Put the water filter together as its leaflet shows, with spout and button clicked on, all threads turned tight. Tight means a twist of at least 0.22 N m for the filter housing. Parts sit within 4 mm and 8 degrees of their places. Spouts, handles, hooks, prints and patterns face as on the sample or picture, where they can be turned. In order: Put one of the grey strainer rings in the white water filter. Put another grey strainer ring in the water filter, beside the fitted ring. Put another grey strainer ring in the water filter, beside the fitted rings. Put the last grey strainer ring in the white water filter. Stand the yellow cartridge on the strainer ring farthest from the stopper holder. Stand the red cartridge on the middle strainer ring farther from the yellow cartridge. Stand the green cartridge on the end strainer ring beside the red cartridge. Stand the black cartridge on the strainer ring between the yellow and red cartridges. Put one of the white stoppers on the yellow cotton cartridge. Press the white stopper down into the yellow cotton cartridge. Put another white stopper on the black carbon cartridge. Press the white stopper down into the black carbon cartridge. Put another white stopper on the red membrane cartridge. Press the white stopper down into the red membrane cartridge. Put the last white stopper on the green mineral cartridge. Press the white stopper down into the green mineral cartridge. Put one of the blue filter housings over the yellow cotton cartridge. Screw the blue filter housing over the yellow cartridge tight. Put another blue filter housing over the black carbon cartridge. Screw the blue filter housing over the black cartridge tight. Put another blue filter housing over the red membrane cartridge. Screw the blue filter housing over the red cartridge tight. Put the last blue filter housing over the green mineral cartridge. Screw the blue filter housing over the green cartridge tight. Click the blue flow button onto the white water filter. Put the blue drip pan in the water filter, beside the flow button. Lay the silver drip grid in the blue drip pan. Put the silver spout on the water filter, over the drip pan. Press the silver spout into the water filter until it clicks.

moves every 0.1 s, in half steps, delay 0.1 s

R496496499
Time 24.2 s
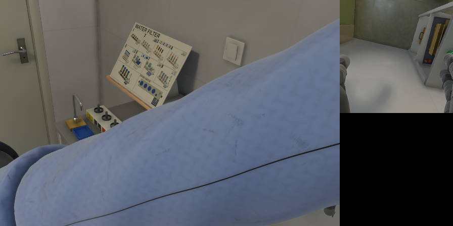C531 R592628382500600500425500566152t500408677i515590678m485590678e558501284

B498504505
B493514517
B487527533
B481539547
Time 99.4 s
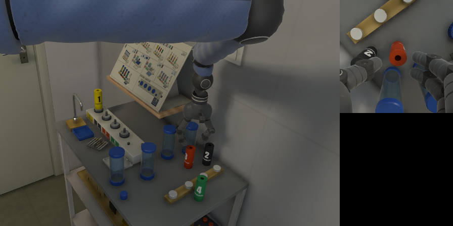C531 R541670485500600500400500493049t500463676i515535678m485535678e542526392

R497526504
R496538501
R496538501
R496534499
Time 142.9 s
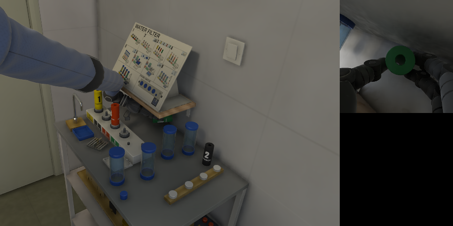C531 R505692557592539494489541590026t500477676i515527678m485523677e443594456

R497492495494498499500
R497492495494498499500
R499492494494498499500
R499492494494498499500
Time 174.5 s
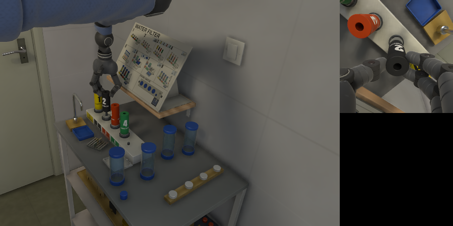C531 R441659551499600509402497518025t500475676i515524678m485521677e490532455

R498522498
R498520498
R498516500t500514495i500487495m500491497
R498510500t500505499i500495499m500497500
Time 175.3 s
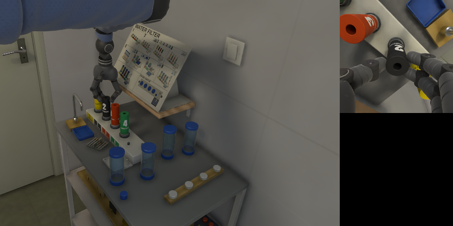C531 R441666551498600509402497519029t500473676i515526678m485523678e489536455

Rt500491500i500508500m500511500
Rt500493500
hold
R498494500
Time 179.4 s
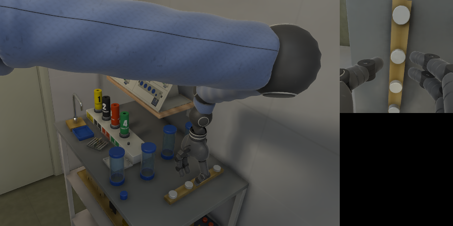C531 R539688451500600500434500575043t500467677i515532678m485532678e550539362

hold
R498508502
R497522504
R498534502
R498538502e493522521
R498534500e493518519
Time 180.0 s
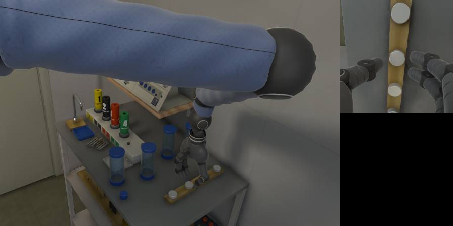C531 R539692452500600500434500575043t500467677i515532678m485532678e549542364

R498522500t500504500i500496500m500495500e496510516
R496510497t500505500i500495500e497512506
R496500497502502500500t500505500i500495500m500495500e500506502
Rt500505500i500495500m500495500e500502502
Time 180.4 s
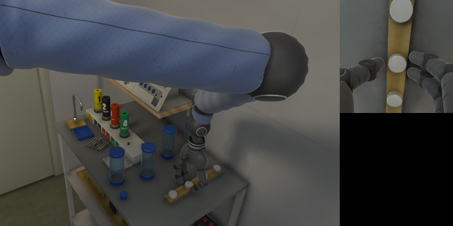C531 R539698452500600500434500575037t500469677i515529678m485529678e548544367

R498496500502500502500t500505500i500495500m500495500
R498496500t500505500i500499500m500499500
Rt500505500i500501500m500501500
Rt500501500i500499500m500499500
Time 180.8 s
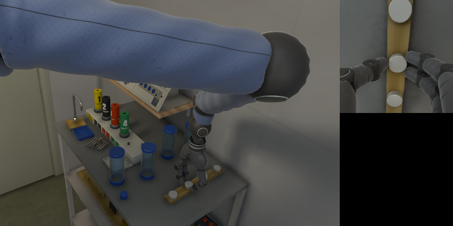C531 R539698452499600501435498576027t500475677i515525678m485525678e549544366

R496496499502500500500t500503499i500495499m500495499
Rt500503498i500494498m500494498
R498498498t500505499i500495499
Rt500505498m500496499
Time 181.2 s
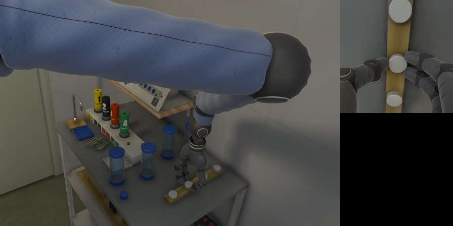C531 R539698452499600502435498576024t500476676i515523678m485522677e549543365

Rt500506498i500495499
R498496498t500507498m500496500
R498490498t500507498i500494498m500495499
R498482498
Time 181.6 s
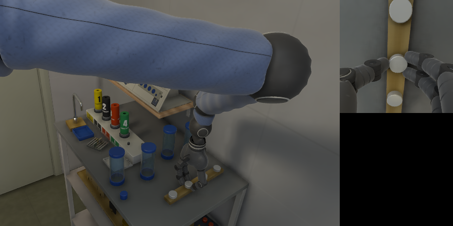C531 R539698452499600502435497576023t500478676i515523678m485522678e549543365

R498476500t500508497i500492498m500493498
R496470501
R491456509
R481442519
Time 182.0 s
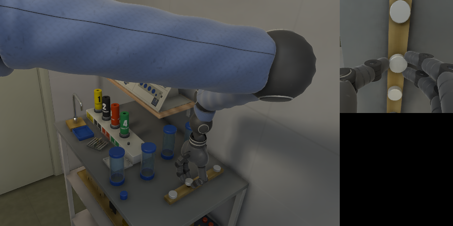C531 R539693452499600502435498576022t500478676i515523678m485522678e549542363

R464432537
R452428554
R440428564e489480559
R436434565e486480565
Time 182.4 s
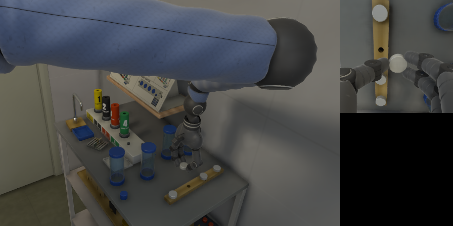C531 R531679461499600503435497576022t500478676i515523678m485522678e549538366

R430438566498498500500e484482568
R428444564e482488568
R422446563500498500500e480488570
R416452560e478488569
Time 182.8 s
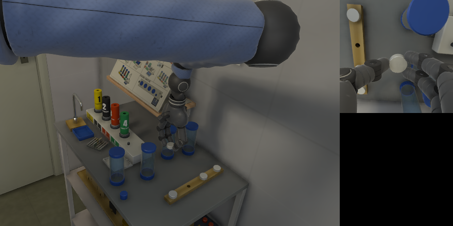C531 R517667475499600502434498575022t500478676i515523678m485522678e546533379

R412460560500498500500e473492575
R412464562500496500500e471494577
R413466566e466494578
R415470568e462500579
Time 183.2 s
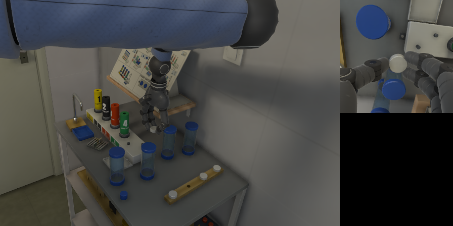C531 R499660488499600502433498574022t500478676i515523678m485522678e541530394

R418468575e455492586
R420478575
R422476577
R424480578
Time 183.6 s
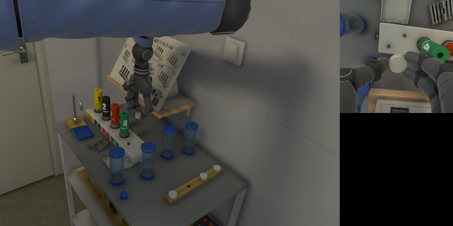C531 R482654504499600502433498574022t500478676i515523678m485522678e532528412

R424480580e439498584
R423484582502502500500
R425484584
R425488582
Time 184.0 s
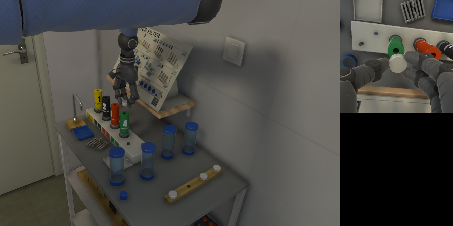C531 R467651522499600502433498574022t500478676i515523678m485522678e519528429

R425488582
R423492582500502500500e411486582
R423492582e403472581
R425490584e402486576
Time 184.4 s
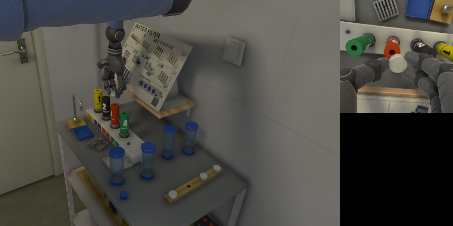C531 R451650539498600501434498575022t500478676i515523678m485522678e503528445

R425492582502502498500e401504568
R428492580
R432492577
R439494568
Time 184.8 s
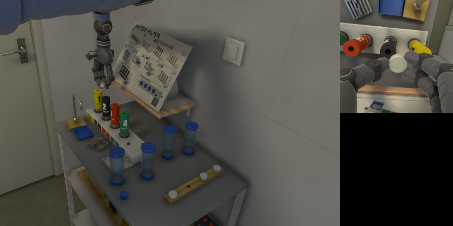C531 R436648557499600501435498576022t500478676i515523678m485522678e482526460

R452494550
R469494530502502500500
R484496512
hold
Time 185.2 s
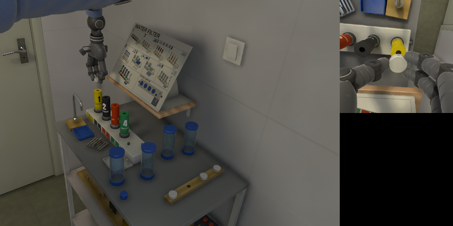C531 R428648567498600502435498576022t500478676i515523678m485522678e467528468

hold
hold
hold
hold
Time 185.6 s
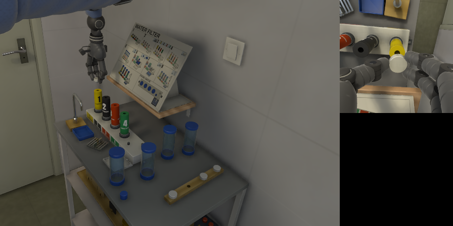C531 R428648567498600502435497576022t500478676i515523678m485522678e466528468

hold
hold
R498498498
hold
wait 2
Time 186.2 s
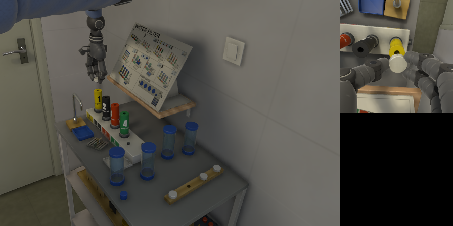C531 R428648567498600502435497576022t500478676i515523678m485522678e466528468

R496520499t500519492i500484494m500486495
R496540501t500532484i500473489m500476490
R496540501t500539478i500467485m500469486
R498526502i500467485
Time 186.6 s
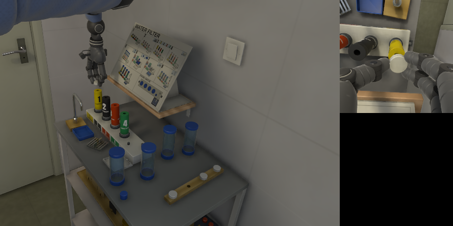C531 R427654567498600502435497576019t500479675i515522678m485521677e465531468

R496520497i500467484
R496518497
R498516498
R498516498t500529485i500474489m500477490
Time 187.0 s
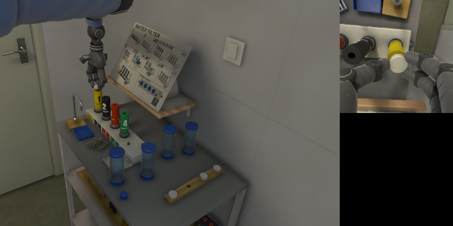C531 R427659568498600502435497576019t500480675i515522677m485520677e464535469

R496510497t500511496i500491497m500492497
Rt500499500i500501500m500501500
R496500497500502498500t500498500i500502500m500502500
R496498497t500497500i500503500m500503500
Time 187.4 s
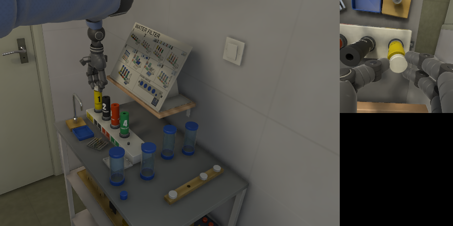C531 R428660568498600502435497576022t500478675i515523678m485522678e463537469

R496486497t500497500i500504500m500504500
R496470499t500492500i500507500m500508500e491482507
R491464505t500493501i500505500m500506500
R484470514498500500500
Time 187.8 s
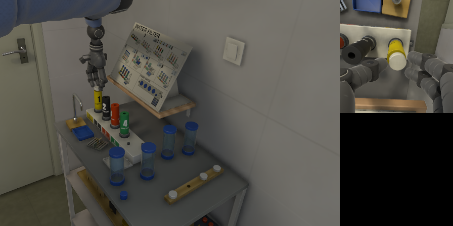C531 R427657568499600502436498577034t500472676i515529678m485528678e463534469

R474482524
R469496530496500497500
R474510523
R484518512
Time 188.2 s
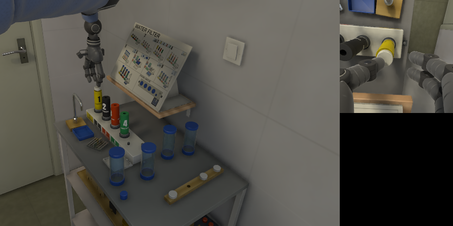C531 R422655573499600500436499577039t500469676i515531678m485530678e454533472

R496520501t500499500
R498522498
R499526496
R496530497t500499501
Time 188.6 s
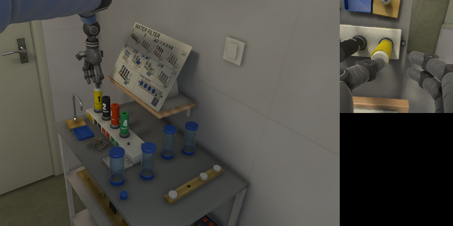C531 R422657574500600500436500577039t500469675i515531678m485530678e448536474

R496530499t500498502
Rt500497503
Rt500497503
Rt500496503
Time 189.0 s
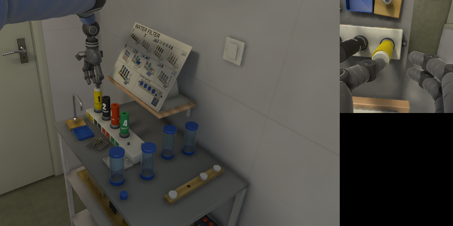C531 R422658574502600498436502577038t500470675i515531678m485530678e443538475

R496526497t500494503i500502500m500502500
R496510497t500494504
R496492497t500493504
R499480494
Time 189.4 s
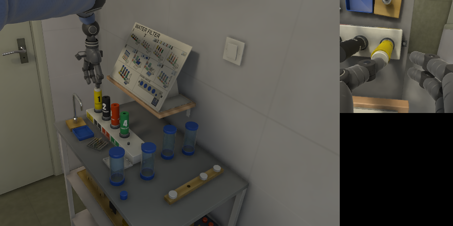C531 R422657574502600498436502577042t500467677i515532678m485532678e443537475

R504470488t500495501
R516466472t500501499
R529472454t500503498
R546484432e594480467
